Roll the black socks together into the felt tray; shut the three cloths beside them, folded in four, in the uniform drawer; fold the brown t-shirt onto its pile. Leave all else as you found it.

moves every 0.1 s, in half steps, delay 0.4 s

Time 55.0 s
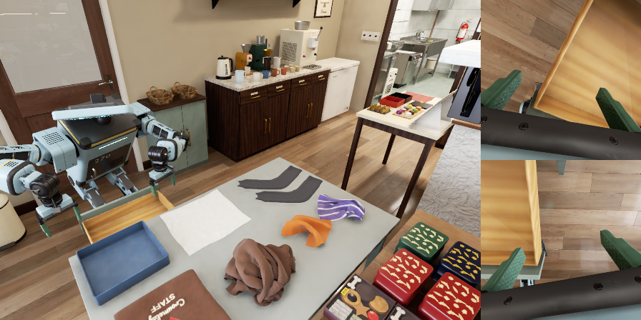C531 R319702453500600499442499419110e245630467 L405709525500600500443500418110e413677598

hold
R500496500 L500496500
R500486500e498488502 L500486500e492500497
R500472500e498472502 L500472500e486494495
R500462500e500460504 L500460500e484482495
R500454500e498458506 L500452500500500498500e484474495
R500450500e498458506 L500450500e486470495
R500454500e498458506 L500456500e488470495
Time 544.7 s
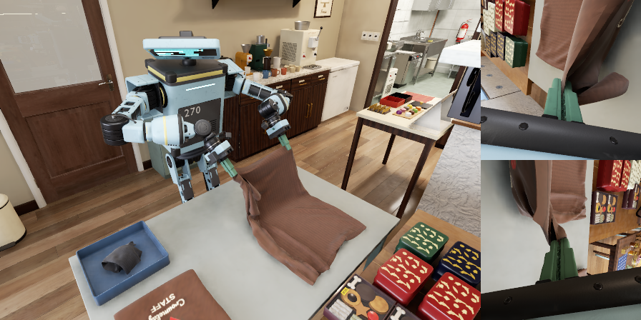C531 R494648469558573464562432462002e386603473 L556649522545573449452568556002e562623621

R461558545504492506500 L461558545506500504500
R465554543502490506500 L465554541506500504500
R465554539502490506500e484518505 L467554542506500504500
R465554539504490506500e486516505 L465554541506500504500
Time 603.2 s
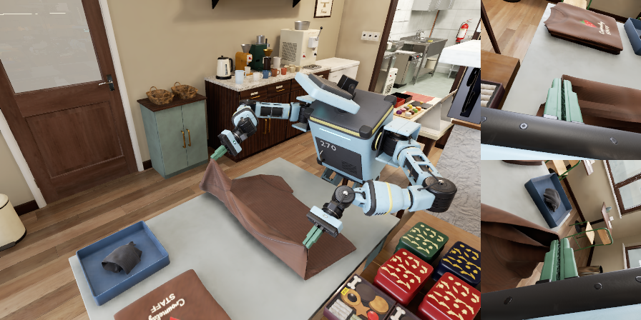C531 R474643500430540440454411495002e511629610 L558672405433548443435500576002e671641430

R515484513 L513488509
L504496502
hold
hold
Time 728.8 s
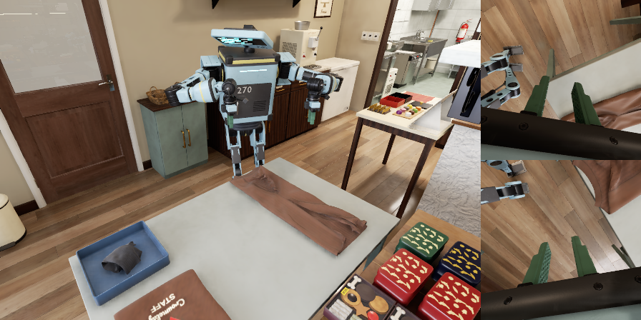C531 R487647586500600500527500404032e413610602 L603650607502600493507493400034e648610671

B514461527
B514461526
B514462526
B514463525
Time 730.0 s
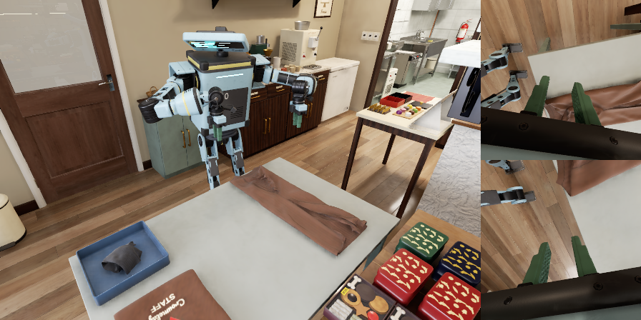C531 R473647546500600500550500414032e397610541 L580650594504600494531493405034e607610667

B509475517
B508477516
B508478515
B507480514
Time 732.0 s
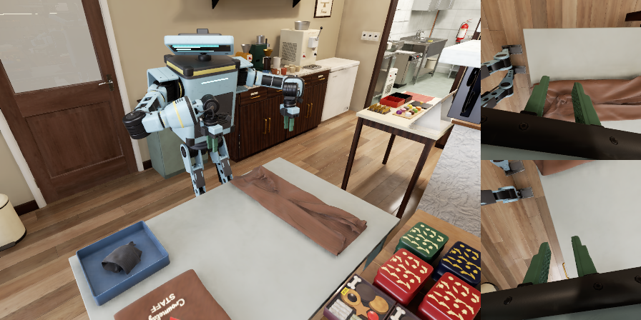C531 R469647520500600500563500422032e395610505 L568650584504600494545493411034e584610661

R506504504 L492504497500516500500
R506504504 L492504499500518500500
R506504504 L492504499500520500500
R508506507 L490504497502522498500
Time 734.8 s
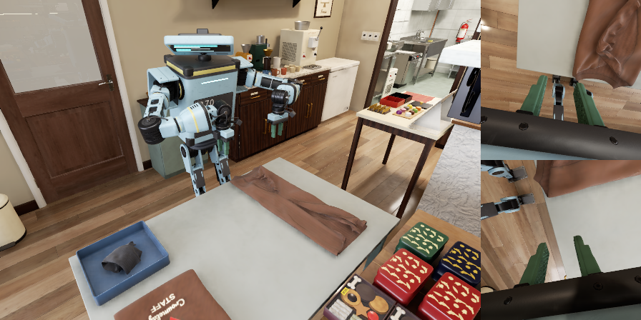C531 R482657531500600500564500423038e410616506 L551659580500600495418497443040e583613652

R509508509 L486506497500536498500
R509508509 L484506497500534498500e499494490
R511508511 L484508497500534500500
R511508511 L486508497500534500500
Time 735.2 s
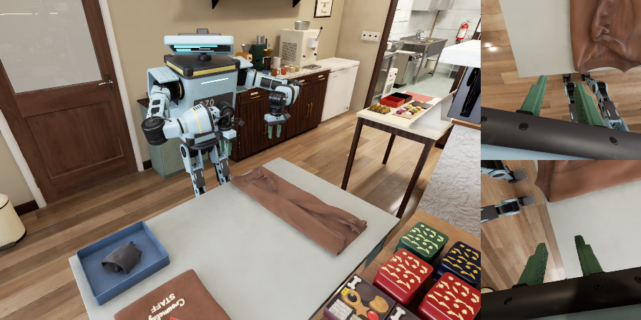C531 R484659533500600500564500423041e413618507 L548660579499600497405498468040e582614649

R509510509 L486508497502534500503
R509508509500498500500 L486506497502534500500
R509508509500498500503 L486506497500532500500
R509508509 L486506497500532498500
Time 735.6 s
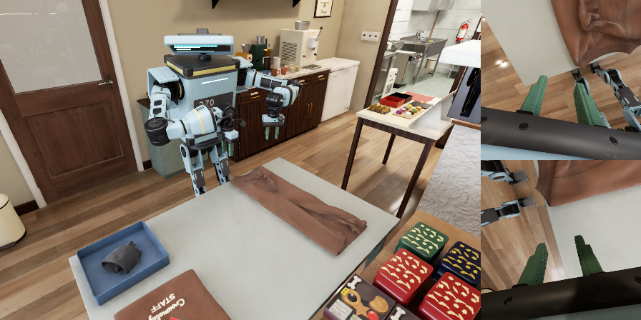C531 R487661535500600500564500423041e416619508 L545662578499600497400499495040e581614647

R509508509 L488506497500532498500
R510506507 L488506497500530500500
R510506507 L488508497502528500500
R509506509 L488506497502526500500
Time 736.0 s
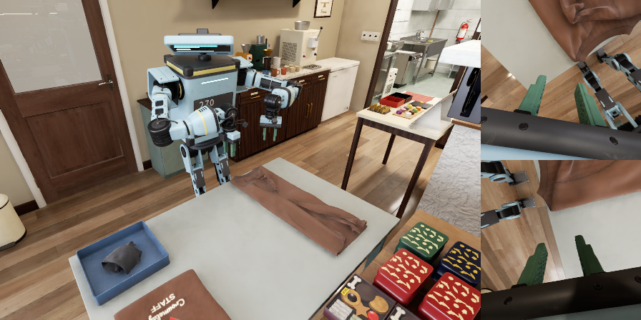C531 R489663537500600500565500424044e418620508 L542663578499600498401499517043e581614646

R507506509 L490504497500526500500
R508506507 L490504499500526500500
R508506505 L490506499500524500503
R508506505 L490506497500522500500
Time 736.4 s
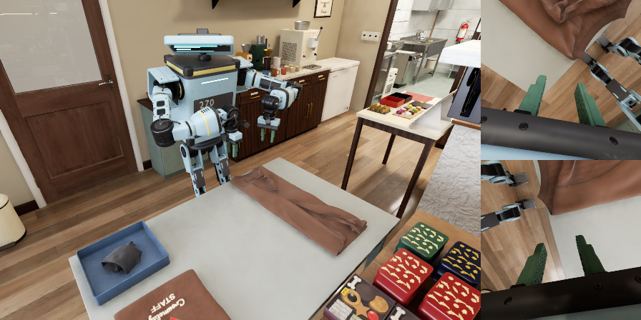C531 R491664539500600500565500424044e421621509 L539665577499600499409500542043e580615643

R508506507 L490504497500520498500
R506504506 L492504497500520498500
R506504504500500500503 L494504498500518500500
R506504504 L494504500500516500500
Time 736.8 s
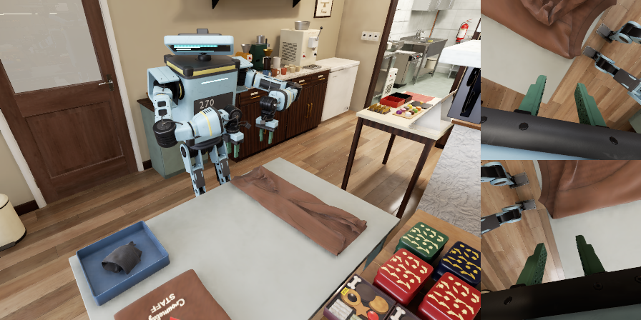C531 R492666540500600500565500424044e422622510 L537666577499600499418500557045e579615641

R504504504 L494502500500514500500
R504502504 L494502500500512500500
R502502502500498500503 L496502498500510500500
R502502500500498500503
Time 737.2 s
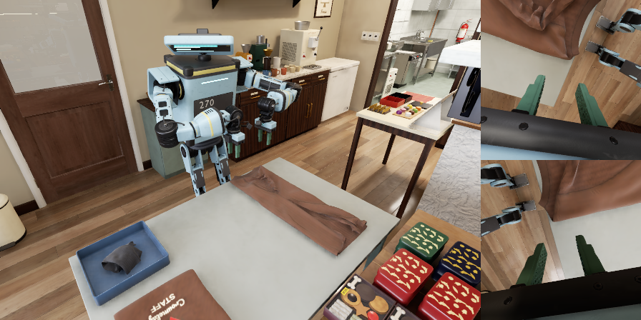C531 R494667541500600500565500424044e424622510 L535667576500600500428500570046e579615640

L500500500
hold
hold
hold
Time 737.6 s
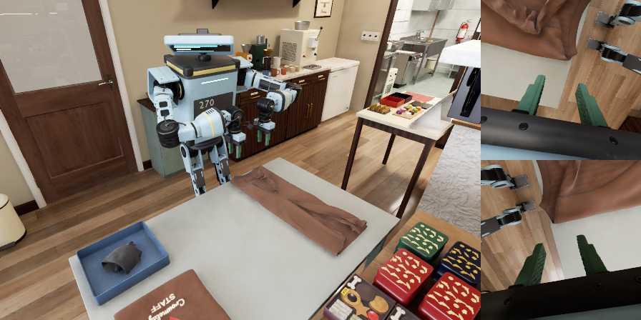C531 R495667542500600500565500424047e425623511 L534667576500600500434500576046e578616639

hold
R498508502 L500508500502500500500
R498524502502500502500e502534494 L498524502504502502500e505536492
R498542502504500502500e509568489 L498542502e511572487
R498556502e513588485 L498556504502500502500e513594485
R502550500e511580487 L500550500e511588489
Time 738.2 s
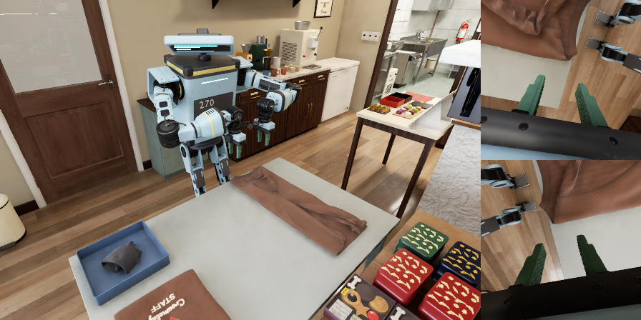C531 R495667542500600500565500424047e425623511 L534667576500600500434500575046e578616639

R500544500e511572491 L500544500e507578488
R500536500e513564491 L500538500e507568486
R502534498e513560491 L500534498e507564486
R502536498e513560493 L502534496e505564488
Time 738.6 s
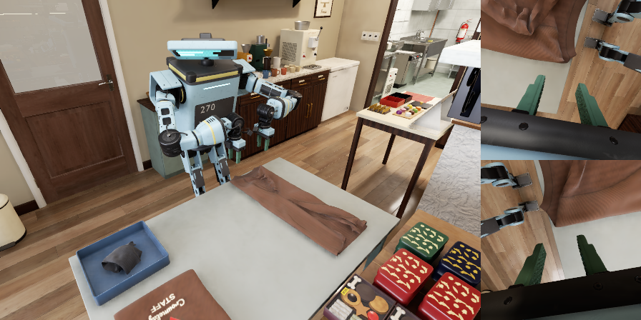C531 R494677543498600502565503424047e426635509 L533677576498600502435497576046e580629637

R500532498498500500500e513556493 L502532498498500498500e503562488
R502528498e513554493 L502530498e503560488
R502522500498500498500e515550493 L500522498498500498500e501556486
R502508498e510530497 L500508498e499536488
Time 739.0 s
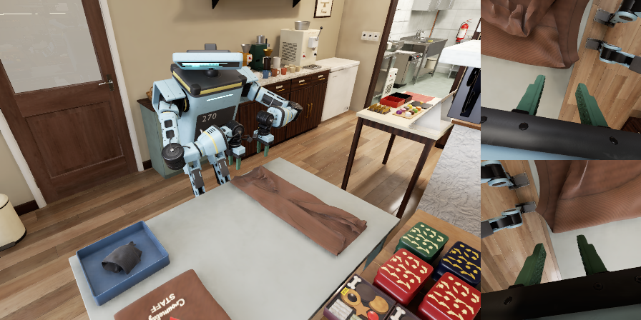C531 R494686543499600502565502424047e429651507 L533686576498600502435498576046e582646635

R500498498498500500500 L500498500
hold
hold
hold
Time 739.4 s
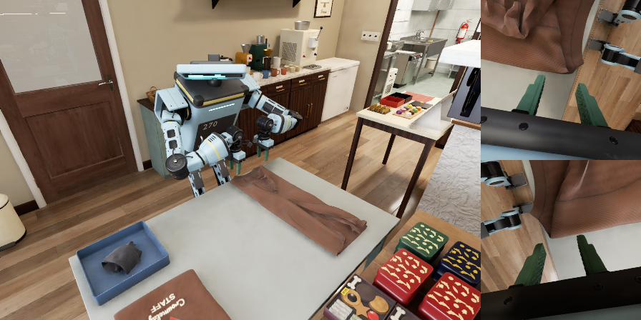C531 R495693542500600501565501424047e432664505 L534693576500600500435499576046e582661631

R498512506498500498500e494496496 L496512504496500498503e504494504
R493522514494500494500e489488491 L489522509492500493506e508488507
R491530517491500491500e489486489 L483528513491500491500e508486505
R489534519491500491503e491486491 L481532513491500491503e506490502
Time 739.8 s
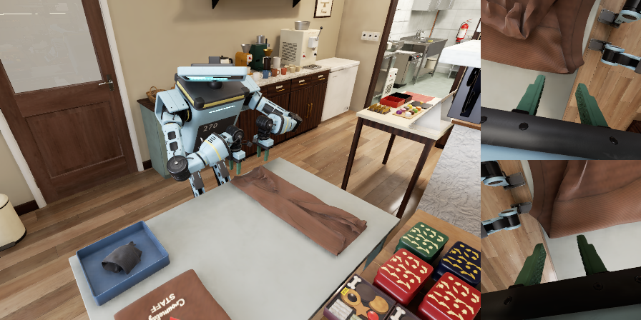C531 R495692542500600500565500424047e432664505 L534692576500600500435500576046e582660631

R491534515492500493500e493486491 L483534511490500493500e502502506
R493532510494500496500e496488494 L489532507492500495500
R498530506e496496498 L496530506
R500526502 L498528502
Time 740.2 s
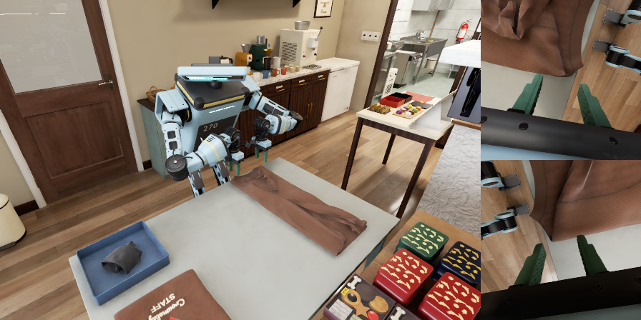C531 R493697545505600495565493425047e430661503 L531697578505600495435507576055e584658632

R500524500 L500524500
R498524500 L500524500
R500522502 L500522500
R500520502 L500520500
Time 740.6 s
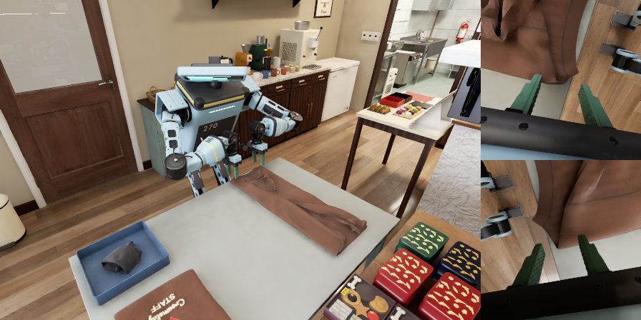C531 R492704547508599491565488425050e429660503 L529704579508599490435513575055e583660634

R500516500 L500516500
R500512500 L500512500
R500508500 L498506500
hold
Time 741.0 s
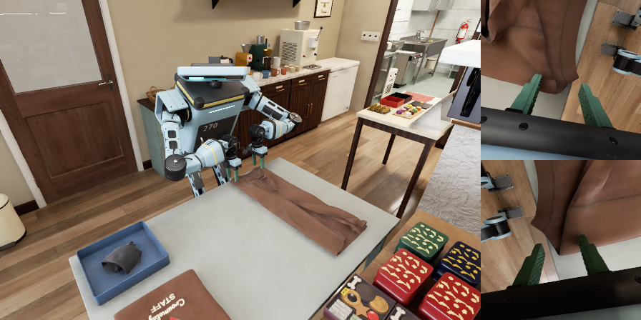C531 R492708547508599491565488425050e428662503 L529708579508599491435512575055e582662635

hold
hold
R500498498500502500494 L502500500500500500494
R502496498500502498488 L502498498500500500488
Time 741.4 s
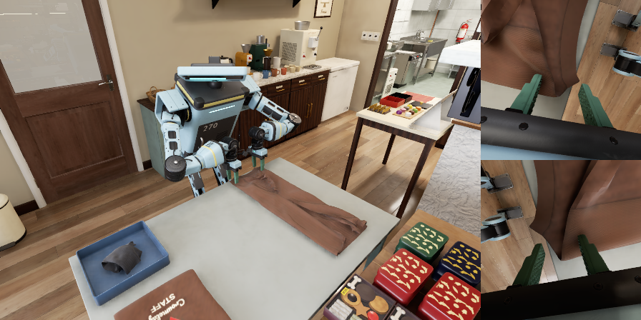C531 R492711547508599491565488425050e428663504 L529711579508599491435512575055e582663636

R502498498 L502498496
R502502498498500500495 L502500496498500498494
R502504496
R502504498500500500495 L502502498500500500494
R502504498 L502502498500500500500
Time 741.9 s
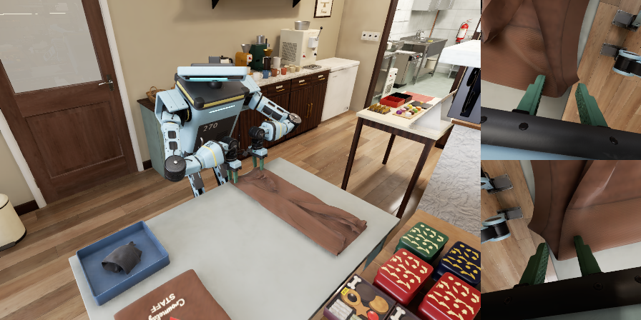C531 R492711547508599491564488424038e428663504 L530711579508599491435512575043e582663636

R502504498500500500494 L502504498500500500494
R502504498498500498500 L502506498
R500506498498498500494 L504506496498500500493
R500506496500500500500
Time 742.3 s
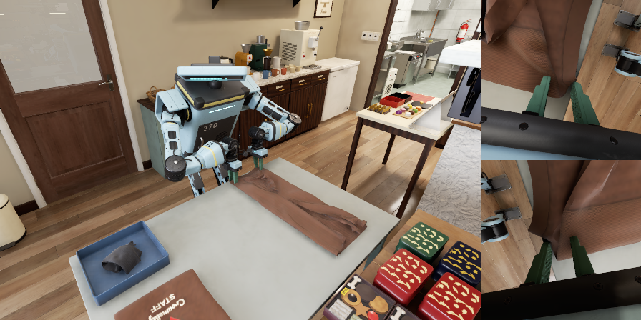C531 R493711546508599490564487424028e428663504 L530711578509599490435513575031e582663635

R502506498500500500494 L502506498500500498494
R502506496 L504506496
R500506498500500500496 L502506496500500500495
R500508496 L504508496
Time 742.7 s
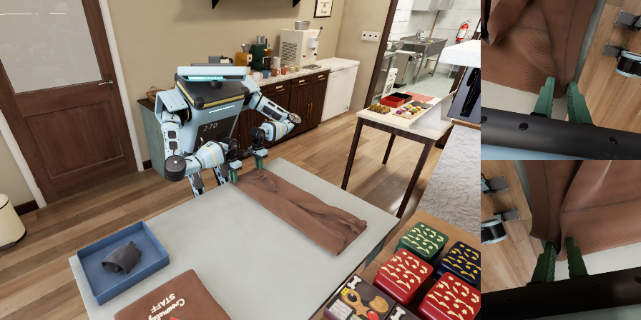C531 R493711546509599489564486425017e428663504 L530711578509599489435514575018e582663636

L504508498500500500495
R502508498 L502508498500498500495
R502508496500500500500 L502508498
L502508498500500500500
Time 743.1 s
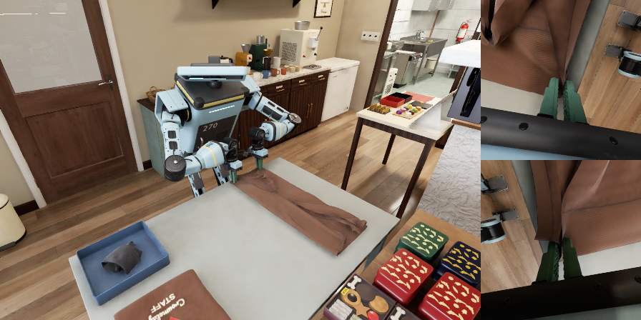C531 R494711545510599489564485425008e428663504 L531711577510599488436515575009e582663636

R500508498
hold
hold
hold
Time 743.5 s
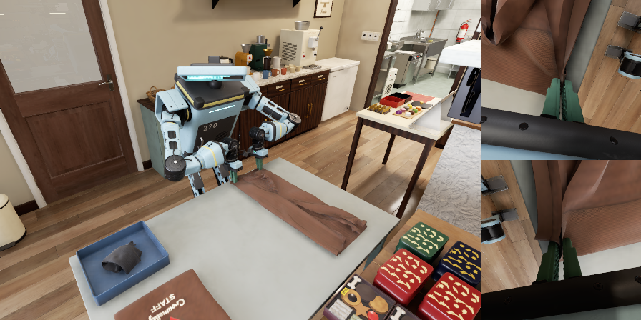C531 R494711545510599489564485425008e428663504 L531711577510599488435516575005e582663636

R498500500502500502500 L500502502502500502500
R496492504504500504500 L498494504504500502500
R493484508506500504500 L495484508506500504490
R489478511506500504495 L491476511508500507500
R489476513506500506500 L489476513508500505500
R489478513508500507500 L487478513508500505500
